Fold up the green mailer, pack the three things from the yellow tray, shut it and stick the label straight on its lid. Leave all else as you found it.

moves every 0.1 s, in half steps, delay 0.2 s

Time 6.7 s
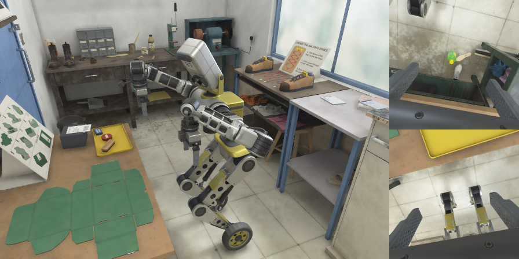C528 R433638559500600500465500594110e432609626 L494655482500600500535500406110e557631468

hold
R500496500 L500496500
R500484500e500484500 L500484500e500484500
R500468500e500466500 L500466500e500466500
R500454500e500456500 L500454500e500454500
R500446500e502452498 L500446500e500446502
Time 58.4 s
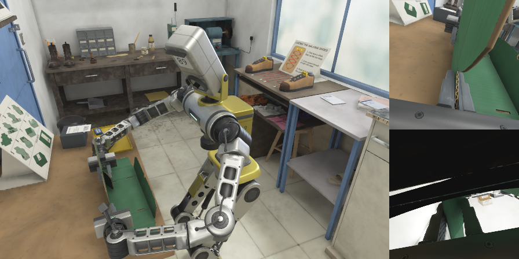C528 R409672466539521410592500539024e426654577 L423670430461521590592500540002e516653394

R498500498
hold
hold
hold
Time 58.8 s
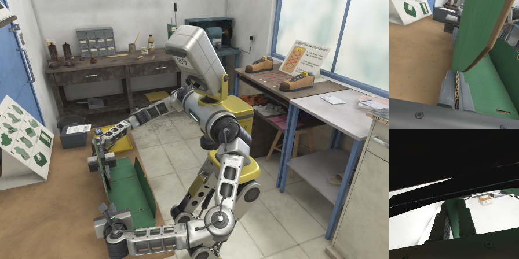C528 R409672466539521410592500540013e426654576 L423670430461521590592499540002e515653394

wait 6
R498500500500500500517
R498500502500500500527
R496500510
R498500520
R493500532
R485500540
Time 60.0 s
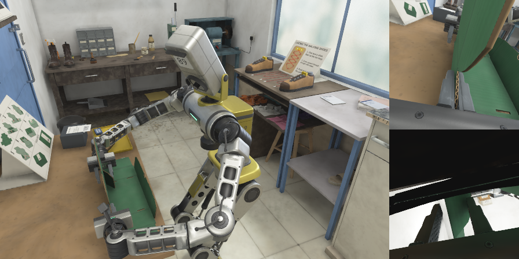C528 R408672467539521410592500540040e426654577 L423670430461521590592499540002e515653394

R479496544
R479496550
R497496558502500500500
R521498568504500502500
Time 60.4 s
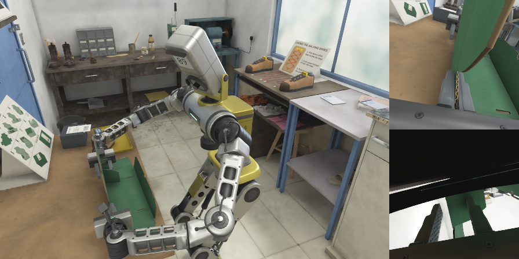C528 R406671475539521410592500539040e427653582 L423670430461521590592500540002e515653394

R542498577506500502500
R556500585506500502500
R570504583506500502500
R582508574508498504500
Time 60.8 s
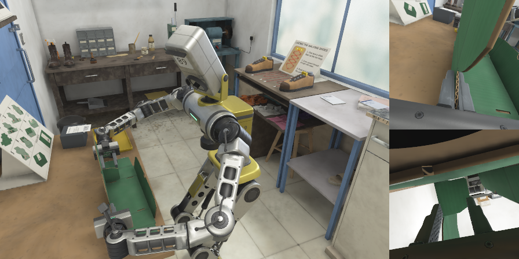C528 R409671489538524411592500539040e432650595 L423670430461521590592500540002e515653394

R591510562508498504500
R595512550508498504500
R587514536508500502500
R572512523508500502500
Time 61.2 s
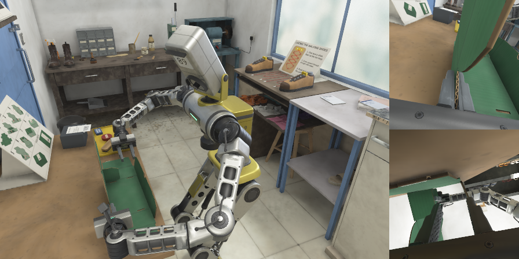C528 R426672505537530412592500539040e443642614 L423670430461521590592500540002e515653394

R550514495506498502500
R525516467506498502500e484516484
R495512456e469526471
R471506457502500502507
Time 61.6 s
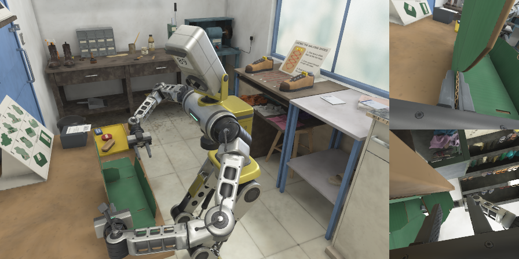C528 R441675510536535414592500539040e449636620 L423670430461521590592500540002e515653394

R459500457496500500500
R459492453492500496505
R477488444488500494500
R497484438486500494496
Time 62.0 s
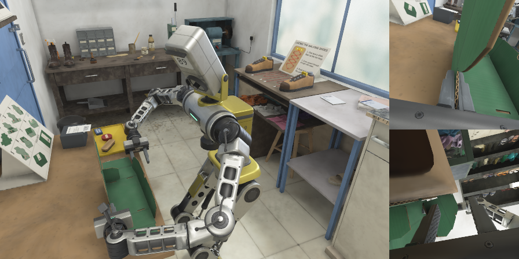C528 R437677500537536414592500539047e443642613 L423670430461521590592500540002e516653394

R515484436486500494500
R523484438488500496494
R523488448490502496500
R517490460494500498482
